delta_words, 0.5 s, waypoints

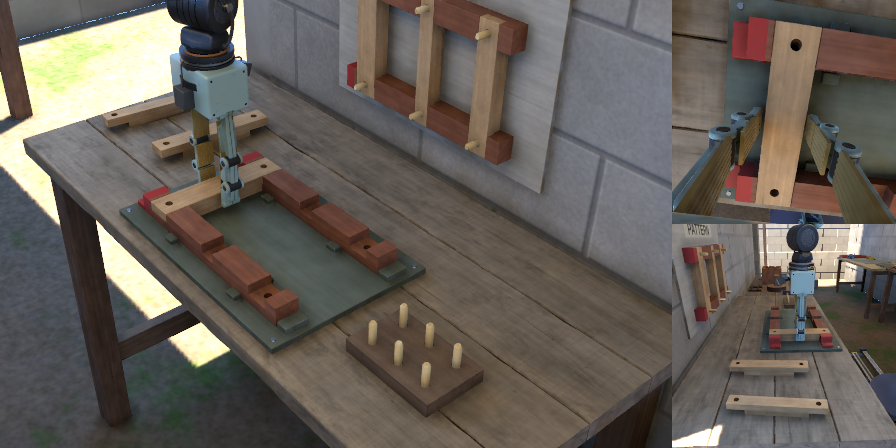R -209 845 1351, 0 100 0, 63 0 -78, 64. Camera 1693, 0 57 82, 100 0 0

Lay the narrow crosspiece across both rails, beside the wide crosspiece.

R left 3 up 48 away 6 tipaway 0
